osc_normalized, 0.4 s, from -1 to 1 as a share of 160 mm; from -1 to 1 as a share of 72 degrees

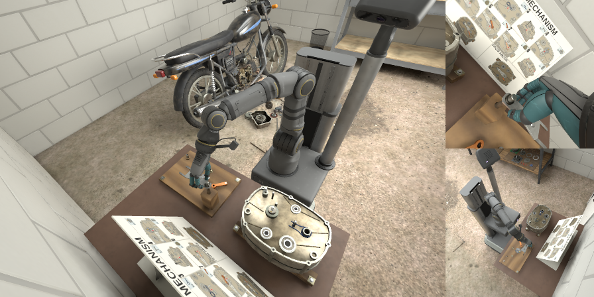R 448 -124 119, -1 2 -100, 100 1 -1, 18, tips 13 23 104, 19 54 105, 4 54 105. Base. Camera 700 189 695, -52 -44 -73, -60 79 -6

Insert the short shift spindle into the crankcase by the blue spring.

[-0.007, 0.000, 0.235, 0.000, 0.000, 0.000, 0.92, 0.000, 0.000, 0.000, 0.000, 0.000, 0.000, 0.000, 0.000, 0.000, 0.000, 0.000, 0.000]
